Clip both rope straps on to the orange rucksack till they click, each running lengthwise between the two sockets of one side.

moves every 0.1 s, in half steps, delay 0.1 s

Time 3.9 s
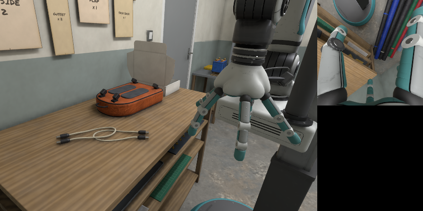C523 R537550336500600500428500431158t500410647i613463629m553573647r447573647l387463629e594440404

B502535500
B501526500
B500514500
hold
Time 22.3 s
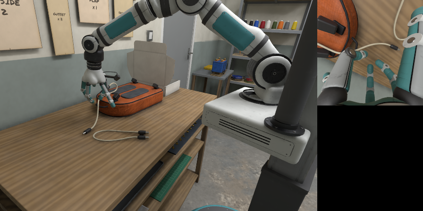C523 R428579448491599509414497449030t500477647i613463629m513518646r487518647l387463629e524476422

R498516458481562500500
R500516458480562499500
R497522456480562497500
R496530459482560496500
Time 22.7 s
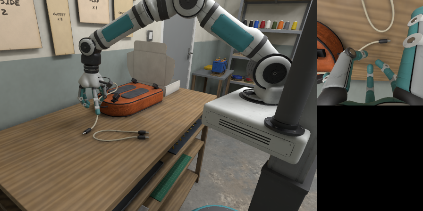C523 R427584438493600498400493494030t500477647i613463629m513518646r487518647l387463629e522479421

R495530463483554495500
R497526469487544494500
R498520477490530495500
R499516485493520498500
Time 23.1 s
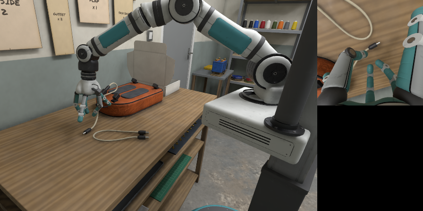C523 R426590430495599489405499531030t500477647i613463629m513518646r487518647l387463629e519484421

R500508494
R503500497
R504496499500500500500
hold
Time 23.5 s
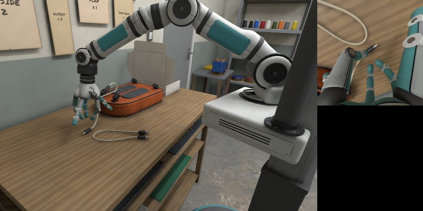C523 R425592429495599487407500537030t500477647i613463629m513518646r487518647l387463629e519484421

hold
R502510499
R501526497
R500544494
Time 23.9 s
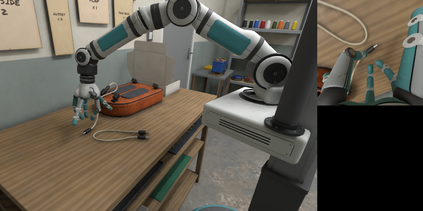C523 R425594429495599487407500537030t500477647i613463629m513518646r487518647l387463629e518486421

R497554492
R498552494
R499542496
R503526497
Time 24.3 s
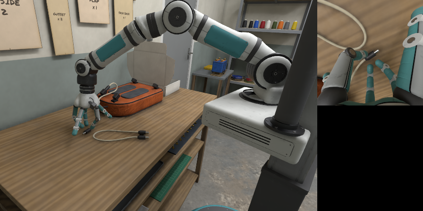C523 R424605428496599487407500537030t500477647i613463629m513518646r487518647l387463629e514492420

R503514497
R502504499
hold
Rt500502500m499499500r501499500
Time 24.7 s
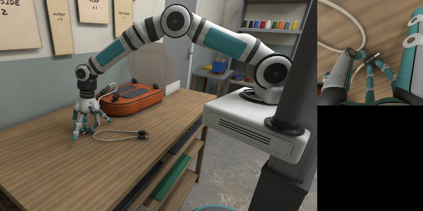C523 R424608427495599488407500537029t500477647i613463629m513518646r487517646l387463629e514493420

Rt500506500m497496500r503497501
Rm495493500r505494501
Rt500506500m497496500r502497501
Rt500506500m497496500r503496500
Rt500506497m497496498r502496498
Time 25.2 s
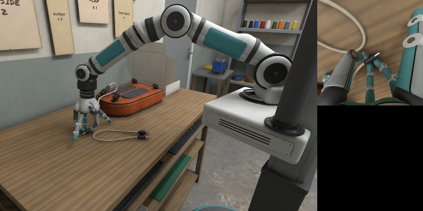C523 R424608427495599488407500537018t500482647i613463629m510514647r491513647l387463629e514493420

Rt500516490i496501503m492488492r508488492l503501503
R504502499t500523483i494502505m488482486r512482486l506502505
Rt500521486i494502505m490484488r511484488l507502506
Rt500521486i494502505m490484488r510483488l506502505
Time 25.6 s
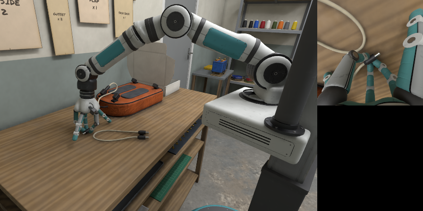C523 R424608427495599488407500537013t500485646i609465633m507512645r494513645l391464633e514494420

Rt500523484i494502505m491482488r508481488l506502505
Rt500524483i494502505m490481487r509480487l506502505
Ri494502504l506502505
R504498499i494502504m491481487r508480487
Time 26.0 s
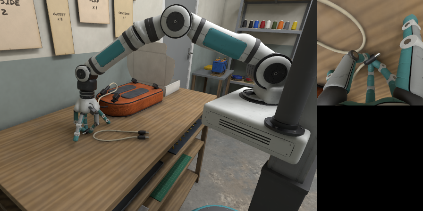C523 R424608427495599488407500537013t500485646i602467638m507512645r494512645l395466636e514494420

R504492499i494502504
R503480501498502501500i494502504r507480487
R504460505497508503500
R507440512498514505500
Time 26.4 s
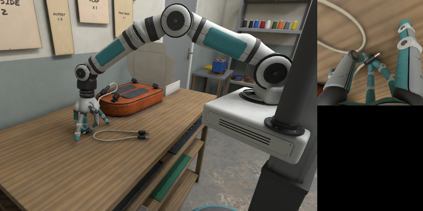C523 R424605427495599487407500538012t500485646i595469643m507512645r494512645l399467639e515491420

R509416518496524506500t500524484i499500500m492481488
R509398524492534507500
R512386532490546508500m493480488r506480488
R514384540488554509500i498501501
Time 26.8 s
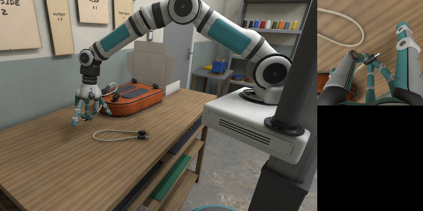C523 R425587432488598485417498556012t500485646i593470644m507512645r494512645l400467640e524477422

R515388541486558509500
R517398547484560510500
R517410553484560508500t500523484i498501501m494481488r505480488
R518418557481560507500
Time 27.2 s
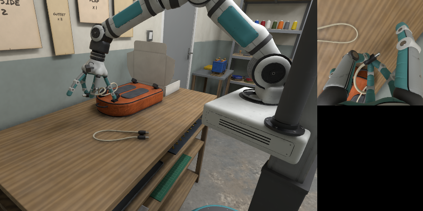C523 R427564441474595483449501586012t500485646i591470644m507512646r494512645l400467640e536464425

R520428561481560507500t500523485m495481489r504480489
R521436565481560507500i499500500
R523446568479560506500t500523485m496482489r503481489
R521454571477560506500i499500500
